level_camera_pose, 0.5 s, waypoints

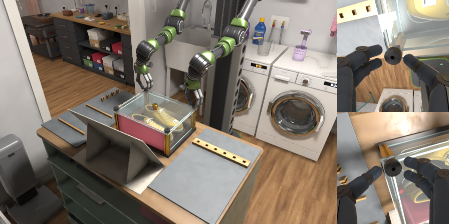R -134 713 1340, 17 98 -14, 74 -22 -64, 33, tips 0 -26 145, 12 25 146, -12 24 147. L 136 712 1156, 13 98 -17, -60 22 77, 32, tips 0 25 145, 12 -24 146, -12 -24 146. Base. Camera 1748, 0 55 83, 100 0 0
R466678585517598486574478436033t500500500i500500500m500500500 L534678539513598483440522577032t500500500i500500500m500500500 B500500500

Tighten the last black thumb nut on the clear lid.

R467678584517598509586481547033 L534678538518598506406519470032t500499500m500501500
